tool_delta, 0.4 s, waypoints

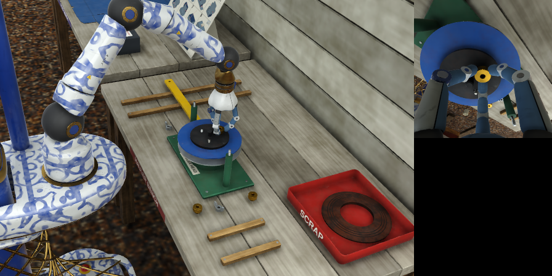R 99 930 1278, 0 100 0, 63 0 -78, 22, tips 0 -19 146, 16 9 146, -17 9 146. Base. Camera 1063, 4 61 79, 100 -6 0

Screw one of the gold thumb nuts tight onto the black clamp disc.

R500500499500500602485t500512494i485494492m515489491 B500500500
